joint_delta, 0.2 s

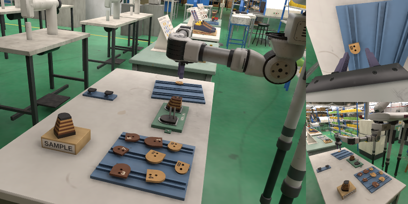R joints -5 92 89 91 88 91 71, 664 -356 70, -1 0 -100, -40 92 1, 49. Torso joints 613. Base. Camera 345 1025 494, 29 -87 -39, -93 -35 8

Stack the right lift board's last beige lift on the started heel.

R509493508490512489497500 B500500500
